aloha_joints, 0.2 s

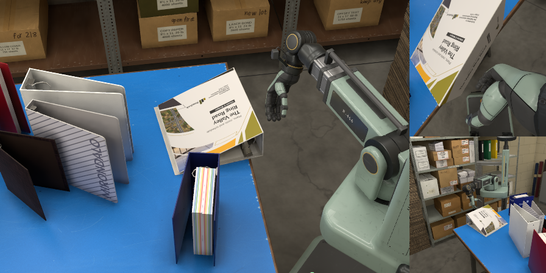R joints 25 92 25 25 24 -103 17, 439 -64 979, -47 69 -55, 62 -19 -76, 61, tips 15 9 124, 21 85 126, 4 85 125, -13 86 122. Torso joints 642. Camera -166 1087 2357, 40 -52 -75, -80 -60 -1
[0.441, 1.613, 0.025, 0.025, 0.411, -1.800, 0.299, 0.64, 0.015, 0.009, 0.124, 0.021, 0.085, 0.126, 0.004, 0.085, 0.125, -0.013, 0.086, 0.122, 0.642]

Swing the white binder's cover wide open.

[0.467, 1.578, 0.026, 0.026, 0.433, -1.785, 0.298, 0.64, 0.015, 0.009, 0.124, 0.021, 0.086, 0.126, 0.004, 0.085, 0.126, -0.013, 0.086, 0.121, 0.642]
